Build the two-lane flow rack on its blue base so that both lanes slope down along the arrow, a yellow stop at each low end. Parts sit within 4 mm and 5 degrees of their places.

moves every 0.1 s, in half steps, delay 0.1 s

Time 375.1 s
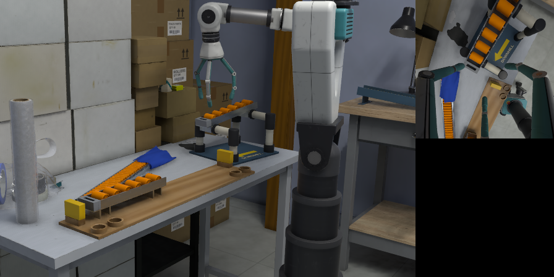C513 R506581737507599510573502431111t500438700i553531700m446531700e590511728

R440524373496496502500
R442524373496496502500
R442524373496498502500
R440524375496496502500
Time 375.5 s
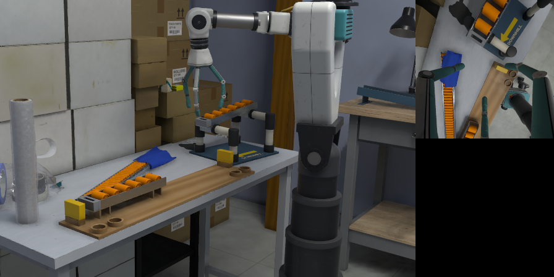C513 R496585717506599509574501433112t500438700i553531700m446531700e579514728

R440524375496496504500e416516489
R440524375496496504500
R440524375
R440524375496496502500
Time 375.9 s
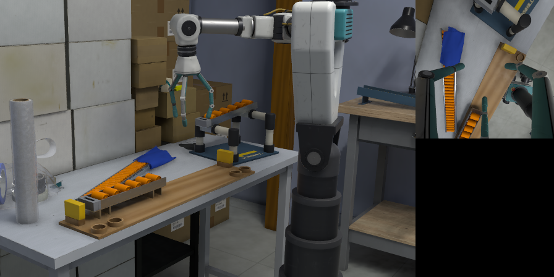C513 R486589696505600507575501434112t500438700i553531700m446531700e564516727

R440524375496496502500
R440524375496496502500
R442524375496496504500
R442524375e407520455
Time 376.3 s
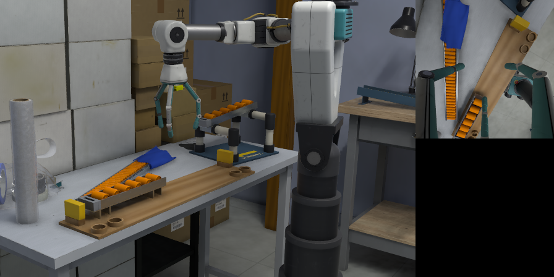C513 R476594676504600505577500436112t500438700i553531700m446531700e547521721

R442524375496496504500
R440524375
R440524375498496502500
R440524375498496504500
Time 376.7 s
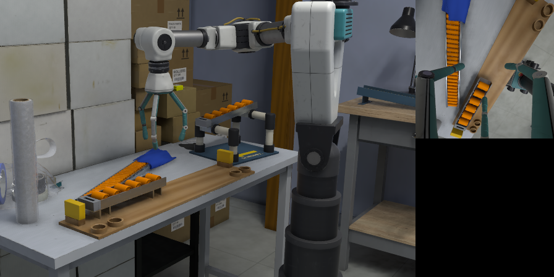C513 R467598655503600504578500437112t500438700i553531700m446531700e530524712

R440524375496496504500
R442524375496496504500
R442526377
R444528381498496504500
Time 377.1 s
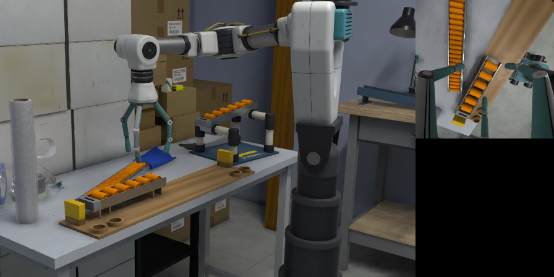C513 R457603635501600502579500439112t500438700i553531700m446531700e515528699

R450532393
R461536415
R475536444498498502500
R486534470
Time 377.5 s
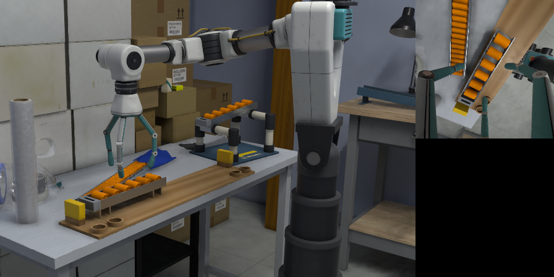C513 R448608617500600501580500440112t500438700i553531700m446531700e504532684

R496524486
hold
hold
hold
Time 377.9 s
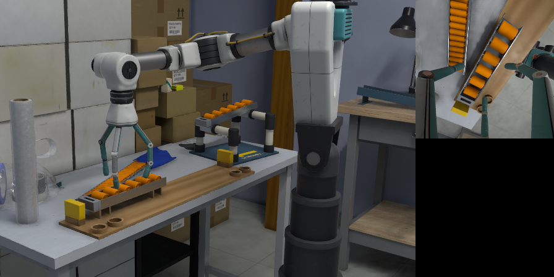C513 R446613613500600500581500441112t500438700i553531700m446531700e503534681

hold
R500510500
R502522500500500502500
R502534500
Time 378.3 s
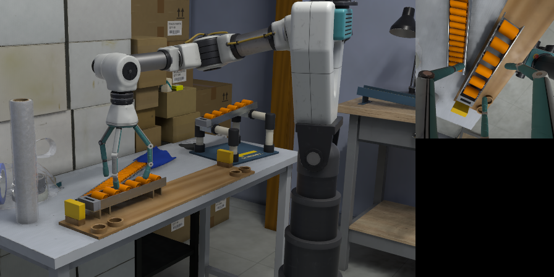C513 R446614613500600500581500441112t500438700i553531700m446531700e503535681

R502540498
R500538498
R500532498
R500520498
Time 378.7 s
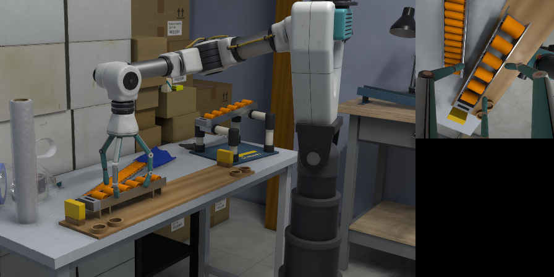C513 R446620613499600500581501441112t500438700i553531700m446531700e504538681

hold
hold
Rt500502500i498499500m502499500
Rt500504500i496498500m504498500
Rt500504500
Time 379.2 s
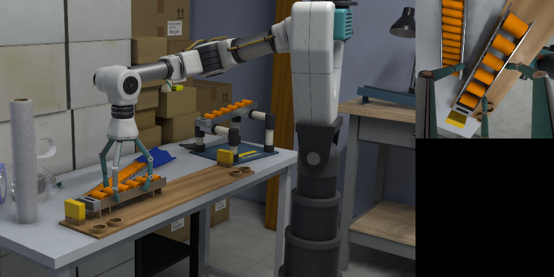C513 R446623613499600500581501441111t500438700i553531700m446531700e504539680

Rt500505500i496498500m504498500
Rt500505500i496497500m504498500
Rt500505500i496497500m504498500
Rt500505500i496497500m504497500
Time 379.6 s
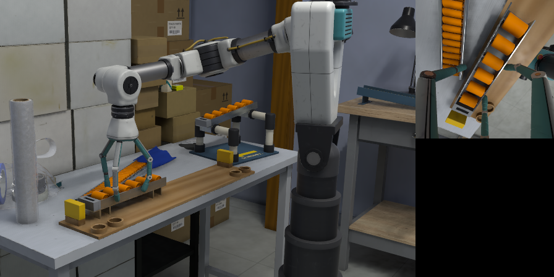C513 R446622613499600500581501441100t500444700i549528700m451529700e504539680

Rt500505500i501500500m504497500
Rt500505500i501500500m504497500
Rt500505500m504497500
R502498498t500505500m504497500
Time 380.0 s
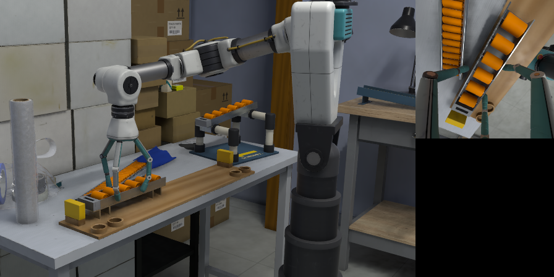C513 R446622613499600500581501441092t500450700i547527700m455526700e504539680

Rt500505500m499500500
Rt500505500
Rt500505500
Rt500501500i499500500m501499500
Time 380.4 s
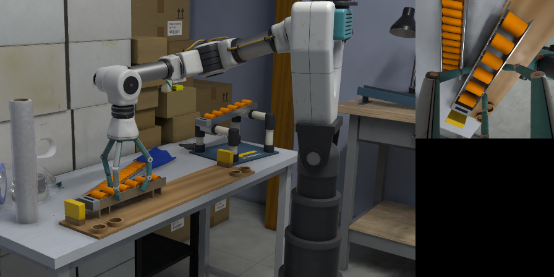C513 R446622613499600500581501441087t500457700i548527700m455526700e504539680

Rt500509498i488493499m513493498
Rt500517496i477487497m524486496
Rt500524494i471483495m528482494
Rt500524495i480484496m519483496
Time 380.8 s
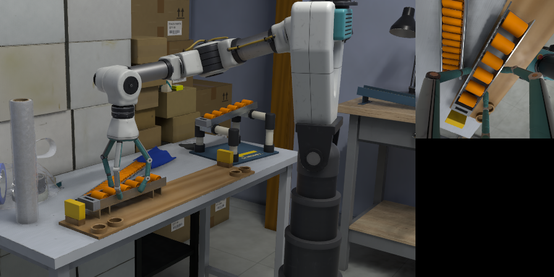C513 R446623613499600500581501441071t500459699i536525699m467524698e504539680

Rt500531493i486481496m515480496
Rt500527495i491480497m512478496
Ri492479497m511477496
Ri493478497m510476496
Ri493478497m509476496
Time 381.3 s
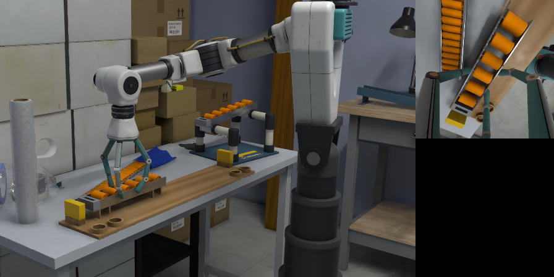C513 R446623613499600500581501441065t500458699i531523698m471523698e504539680

Ri494479497m507476496
R502486502t500527495i497481498m503477497
R508464510t500526496i500482499m502479498
R522444530500502500500t500525495m501481498
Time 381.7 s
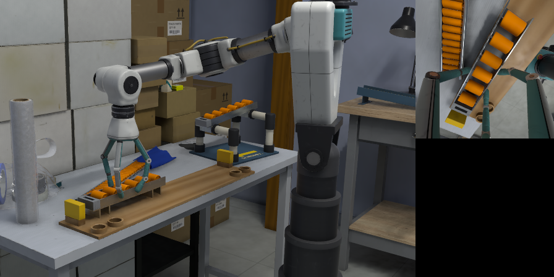C513 R447621614499600500581501441066t500456699i531521699m470521698e504538681

R541434561500502498500t500525495i501484498m501482498
R559436587502504498500t500525496i501485498m501483498
R570444607t500524496i501486498
R576454613504504496500e581466597
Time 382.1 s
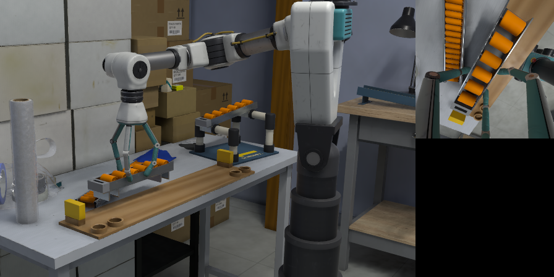C513 R453612624500600500580501440066t500456700i532521699m470521698e509535690

R578462617e589468593
R578464617504504496500i502486499m500484499e595468587
R578464617504504496500e601470581
R580464617i502487499e607470576
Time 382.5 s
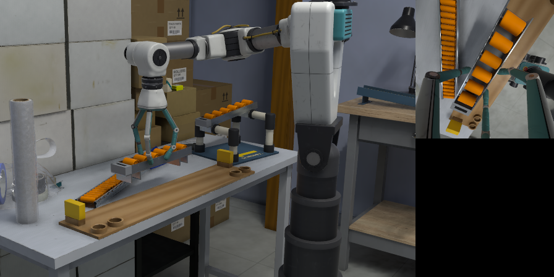C513 R465607644501600502579500438067t500456700i532521699m470521699e523529706

R578464617504504496500
R578464617
R578464617504504496500
R578464617
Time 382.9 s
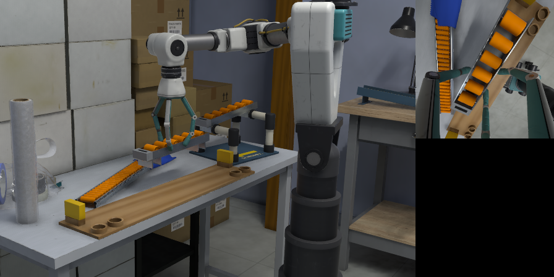C513 R478601664502600503577500437067t500456700i532521699m470521699e541524718

R578464617504504496500
R578464617504504496500
R578464617504504496500
R578464617504504498500
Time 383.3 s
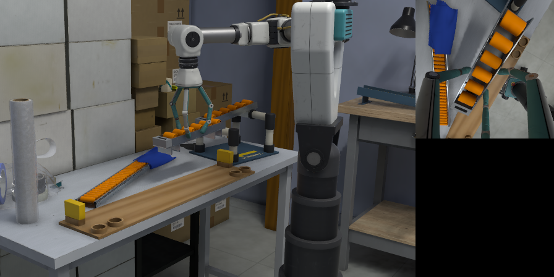C513 R491596685504600505576500435067t500456700i532521699m470521699e561520726

R578464617504504498500
R578464617504504498500
R578464617504504496500
R578464617504504496500
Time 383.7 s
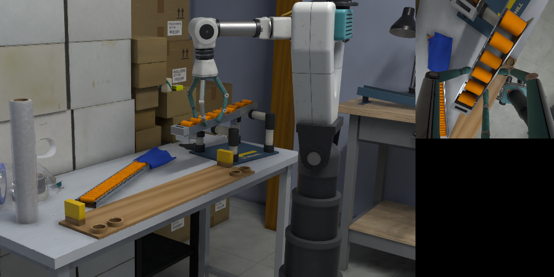C513 R503591705505600506574500433067t500456700i532521699m470521699e581516728

R578464619504504496500
R578462617
R578464617506504498500
R578466617506504498500
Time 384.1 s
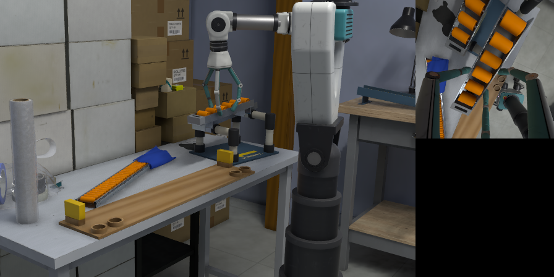C513 R516586726507599507573500432067t500456700i532521699m470521699e597512727

R578470617
R572482605504504496500
R559500585
R541514559
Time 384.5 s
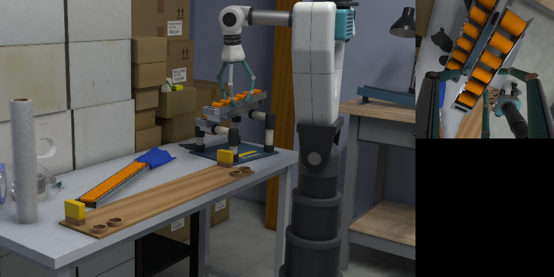C513 R528582745509599509572500430067t500456700i532521699m470521699e609510725

R524522532
R512518512
R506510500
hold
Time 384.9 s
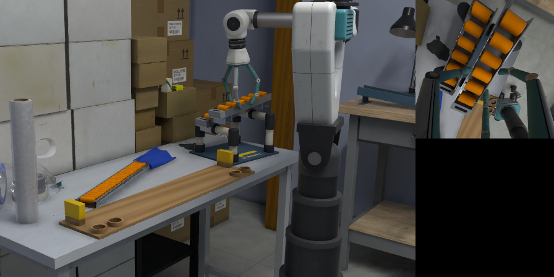C513 R532586751510599510571500430067t500456700i532521699m470521699e612509724

R500498496502500500500
hold
hold
R502498494502500502500
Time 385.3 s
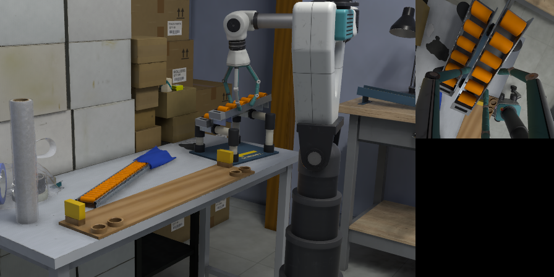C513 R532587751510599510571500430067t500456700i532521699m470521699e612509724

R504502492
R506508492
R506514496
R504518498
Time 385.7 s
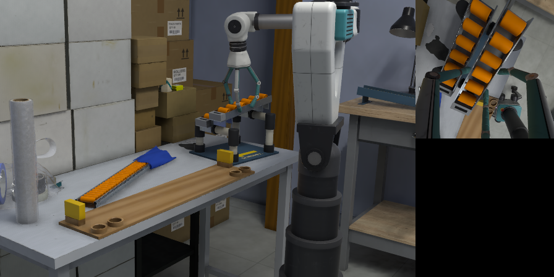C513 R532588751509599511571501430067t500456700i532521699m470521699e613509724

R504522500
R504522500
R504524500
R504524500
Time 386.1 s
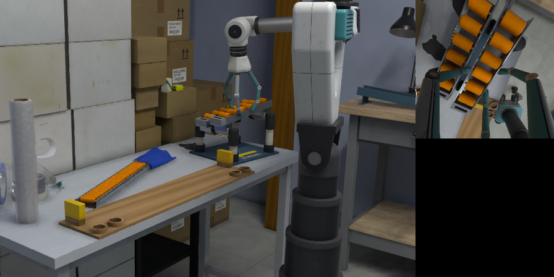C513 R533593751509599511571501430067t500456700i532521699m470521699e613510724

R504522500
R502514498
hold
hold
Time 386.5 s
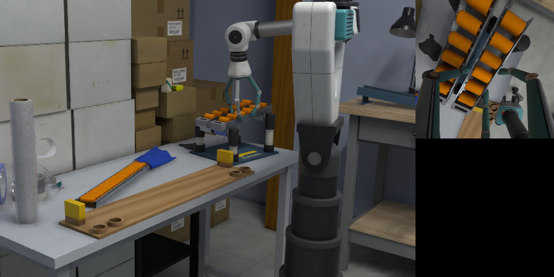C513 R533597752509599511571501430067t500456700i532521699m470521699e613510724

hold
R502500496t500512498i500494499m501494499
Rt500501500i500500501m500500501
Rt500499500i501500500m499500500
Rt500499500i502501500m498500500
Rt500499500i503501500m497500500
Rt500498500i504501500m496501500
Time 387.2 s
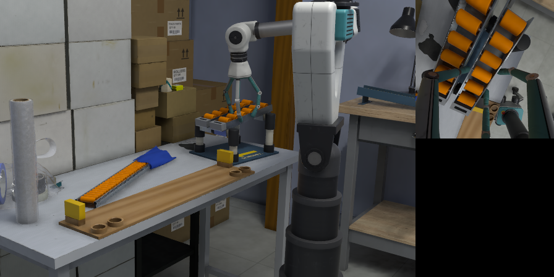C513 R533597752509599511571501430070t500453700i533523699m469522699e613510724

Rt500497500m496501500
R502492496t500498500
R500472494t500499500
R494448488
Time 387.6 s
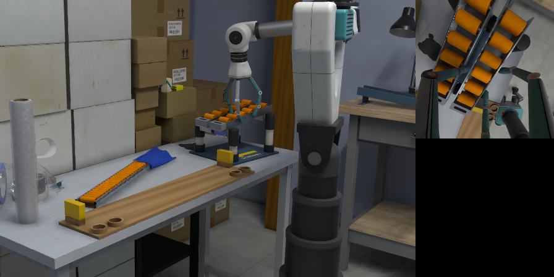C513 R533597751509599511571501430076t500451700i536523699m465523699e613510724

R482418474500496500500
R471400456498490500500t500503500i499497501m501496501
R453410429498482500500t500508500i494494501m506494501
R437434405496476498500t500512500i491493500m509492500
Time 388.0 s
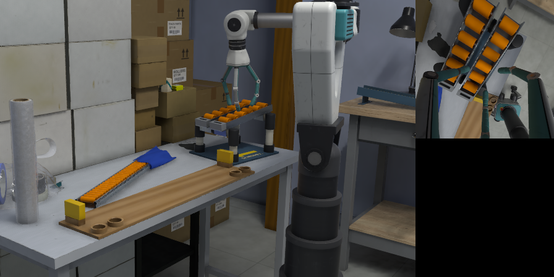C513 R530584747508599511573501432074t500453700i536522699m465521700e613509724

R426468389496470498500t500512500i491494500m504497500e440508519
R422494383494466498500t500512500i496497500m505497500e430508519
R422510381494464498500t500505500i497498500e426506519
R422518379494464500500t500501500i499500500m501499500
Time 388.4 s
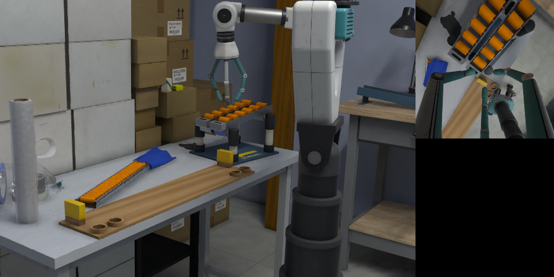C513 R518579729508599510584499446050t500468700i527515699m473516700e603510726

R420520379494464500500t500505499i492495498m508495498
R420520379494466500500t500502500i499500500m500500499
R422520379494466500500t500502500m499500500
R422520377494464500500i504502501m496502501
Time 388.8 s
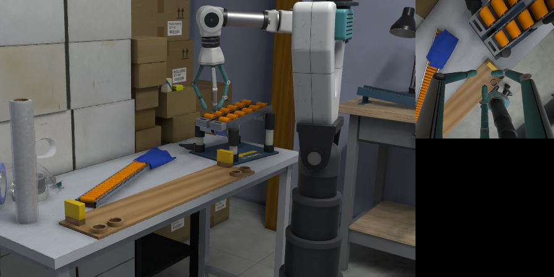C513 R505583710506599508593497464041t500471699i523513699m477513699e588512728

R422520377496464500500
R422520379496464500500
R422522379496464500500e382514480
R422522379496464500500e384516474
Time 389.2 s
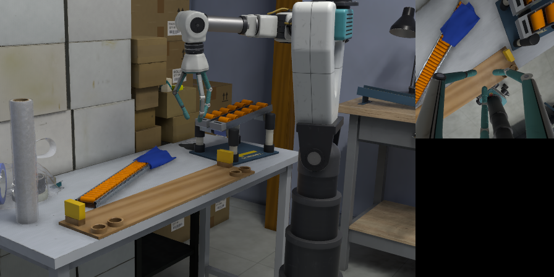C513 R492587690505600507599496484046t500471699i525514699m474514699e568516727

R422522379496466500500e384514468
R422520377496466502500e383520458
R422522379496464502500
R422520379494464502500
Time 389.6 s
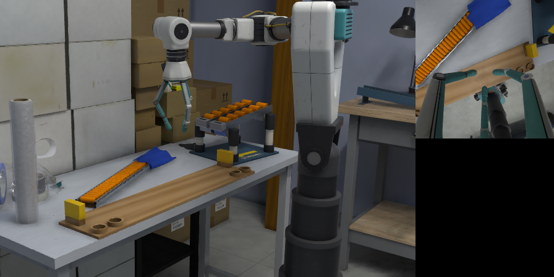C513 R479591670504600506600495504046t500471699i525514699m474514699e547518722

R422520379494464502500
R422522379496464502500
R422522377496464502500
R422522377496464502500
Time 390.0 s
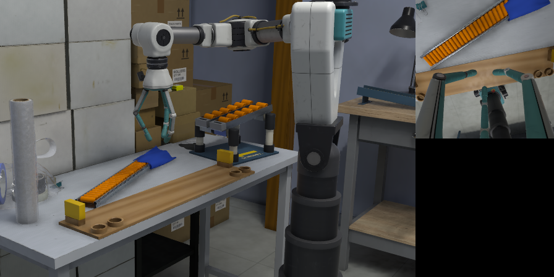C513 R466595650503600504597496525046t500471699i525514699m474514699e528522711

R422520379496464502500
R422522379498464502500
R422522379498464504500
R422522379498464504500
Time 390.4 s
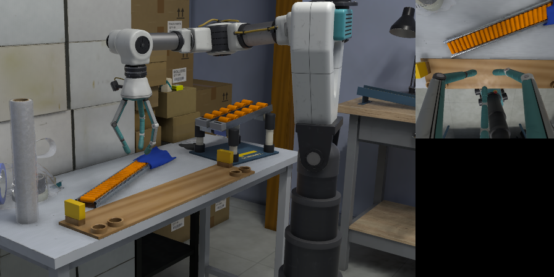C513 R453599630503600503590497544046t500471699i525514699m474514699e512525696

R422522379496464504500
R422522379496466504500
R422522379496466504500
R422522379498464504500
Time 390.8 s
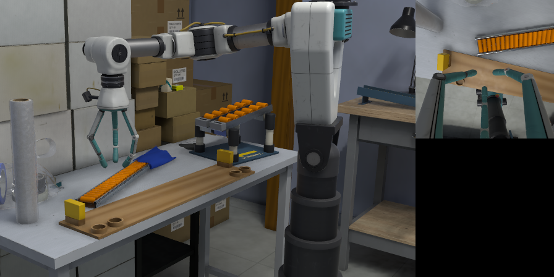C513 R440603610501600501579498561046t500471699i525514699m474514699e499527678

R424522381498464504500
R426526387498466504500
R437530403498472504500
R453534425498478504500
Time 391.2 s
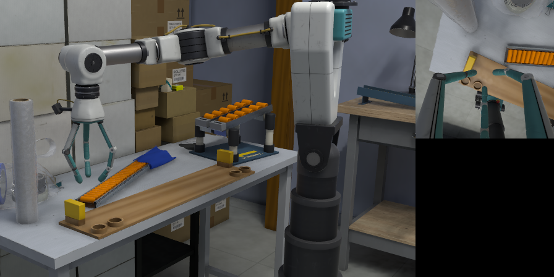C513 R427607590500600500565500576046t500471699i525514699m474514699e491528656

R473534456
R486530478
R496520492
hold
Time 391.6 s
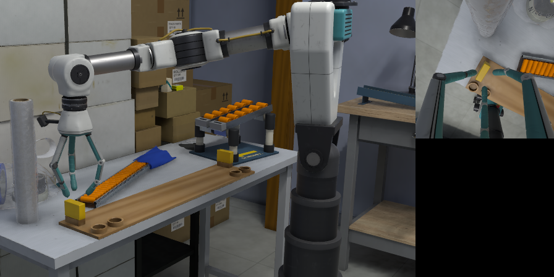C513 R422613583499600499559501581046t500471699i525514699m474514699e489530643

hold
hold
hold
hold
R502508500
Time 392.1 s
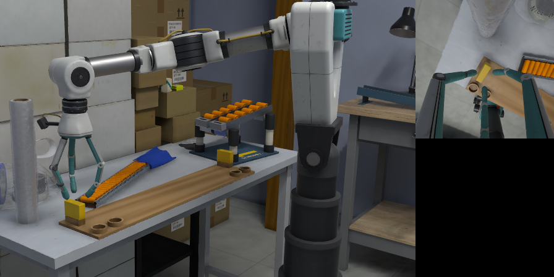C513 R422614582499600499559502581046t500471699i525514699m474514699e489531643

R502520502502500500500
R502534502
R500538500
R502538500
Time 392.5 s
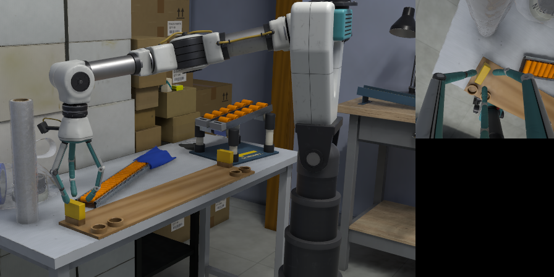C513 R422617583499600499559501581046t500471699i525514699m474514699e489532642

R502530500
R502518498
hold
hold
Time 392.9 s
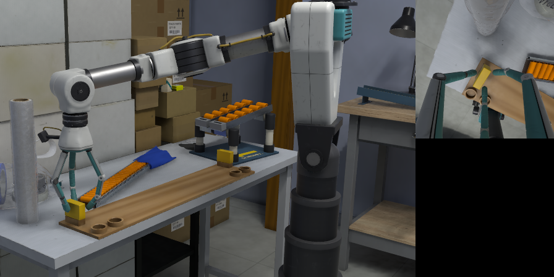C513 R422622583499600500559501581046t500471699i525514699m474514699e490535641

Rt500503500i498499500m503499500
Rt500508500i493496500m507496500
Rt500501500i498499500m502499500
Rt500505499i493496498m507496498
Rt500502500i498499500m502499500
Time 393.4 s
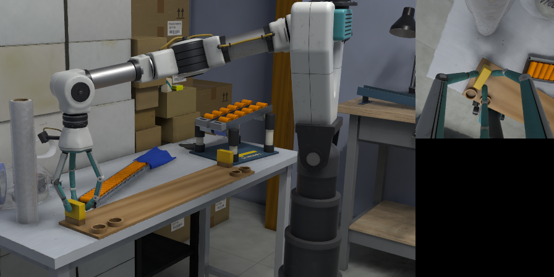C513 R422623583499600500559501581035t500476699i521512699m479512699e490535641

Rt500504500i497498500m504498500
Rt500503501i498499501m502499501
Rt500501500i499500500m501500500
Rt500505498i494497498m505497498
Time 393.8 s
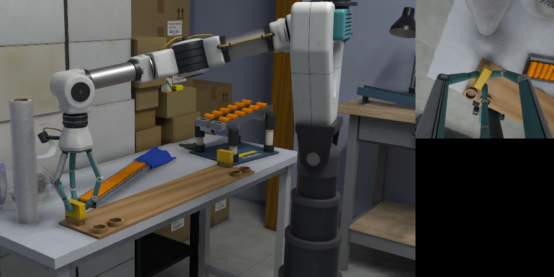C513 R422623583499600500559501581028t500479700i518510699m483510699e490535641

Rt500509497i490494496m510494496
Rt500510497i488493496m512492496
Ri491493497m509493497
Rt500512497i494493498m507493498
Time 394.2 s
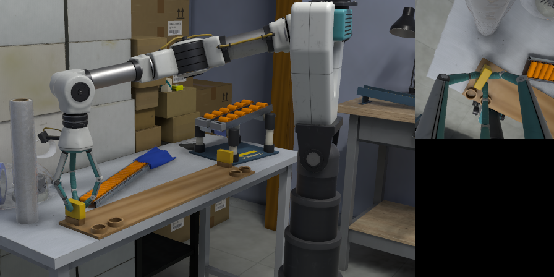C513 R422623583499600500559501581019t500480699i511509697m489509697e490535641

Rm505493498
Ri496493498
Rt500510497i496492498m504492498
hold
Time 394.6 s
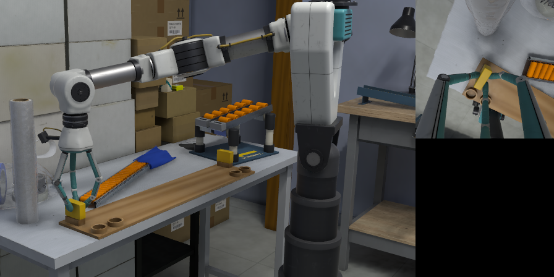C513 R422623583499600500559501581019t500481699i511509697m489509698e490535641

Ri497491498m504491498
R502498500
hold
hold
